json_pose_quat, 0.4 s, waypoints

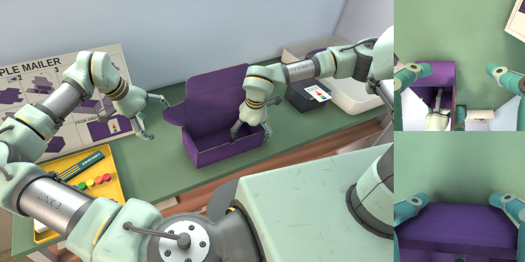R 485 -102 23, 11 -9 -99, -93 35 -14, 92, tips 0 -56 146, 47 28 147, -45 26 147. L 511 216 129, 8 -47 -88, 79 57 -23, 85, tips 0 50 147, 44 -25 146, -44 -25 147. Base. Camera -54 230 665, 67 -18 -73, -26 -97 0
{"right": {"position": [0.485, -0.102, 0.023], "rotation": [0.022, -0.566, 0.821, -0.068], "gripper": 0.092, "thumb": [0.000, -0.056, 0.146], "index": [0.047, 0.028, 0.147], "middle": [-0.045, 0.026, 0.147]}, "left": {"position": [0.511, 0.216, 0.129], "rotation": [0.140, 0.417, 0.876, -0.200], "gripper": 0.085, "thumb": [0.000, 0.050, 0.147], "index": [0.044, -0.025, 0.146], "middle": [-0.044, -0.025, 0.147]}, "base": [0.000, 0.000, 0.000]}

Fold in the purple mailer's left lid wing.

{"right": {"position": [0.484, -0.103, 0.009], "rotation": [0.007, -0.563, 0.822, -0.091], "gripper": 0.107, "thumb": [0.000, -0.056, 0.147], "index": [0.047, 0.028, 0.146], "middle": [-0.066, 0.036, 0.146]}, "left": {"position": [0.469, 0.199, 0.124], "rotation": [0.154, 0.414, 0.870, -0.222], "middle": [-0.043, -0.026, 0.147]}}
